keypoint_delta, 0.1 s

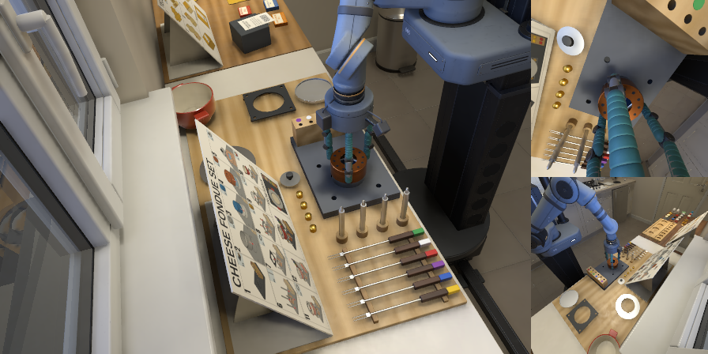R 98 779 746, 0 100 0, 11 0 99, 85. Base. Camera 1662, -10 73 68, 99 13 0

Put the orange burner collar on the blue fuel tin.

R500505500501500509499500491
